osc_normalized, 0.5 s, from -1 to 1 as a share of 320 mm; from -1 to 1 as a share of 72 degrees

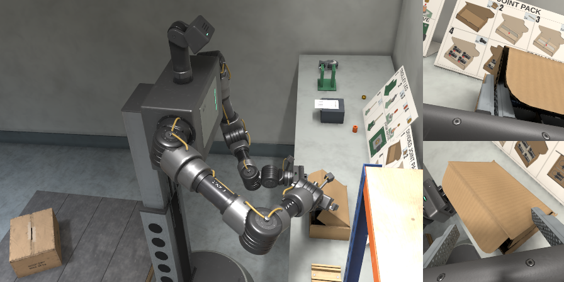R 538 -51 169, 20 66 -73, 91 -39 -11, 110. L 537 124 104, 99 12 -4, 12 -99 5, 2. Base. Camera 529 -1276 1394, -24 75 -62, 97 24 -7

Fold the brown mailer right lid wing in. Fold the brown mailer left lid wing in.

[0.073, 0.122, -0.035, 0.005, 0.165, 0.324, -1.00, 0.000, 0.000, 0.000, 0.000, 0.000, 0.000, 1.00, 0.000, 0.000, 0.000]
